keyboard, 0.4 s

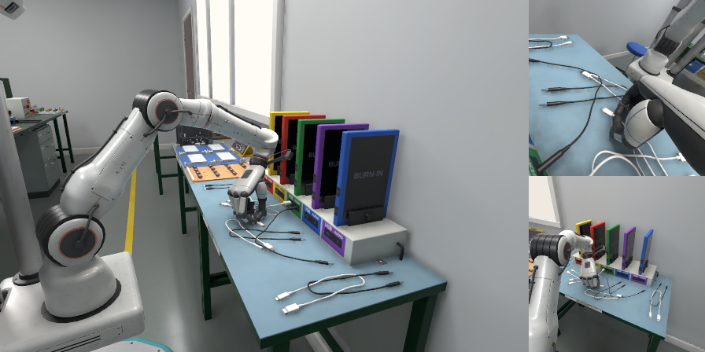R -17 453 897, 19 97 -16, -67 1 -74, 0, tips 24 59 155, 26 79 157, 9 62 105, -14 57 94, -30 55 84. Base. Camera 452, 1 30 95, 100 -2 0

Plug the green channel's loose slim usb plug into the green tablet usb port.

> d3 r26 w1 k1 q10 l1 thumb 1 5 -2 index 1 -5 -2 middle 0 0 -6 ring 0 0 -5 little 0 1 -5
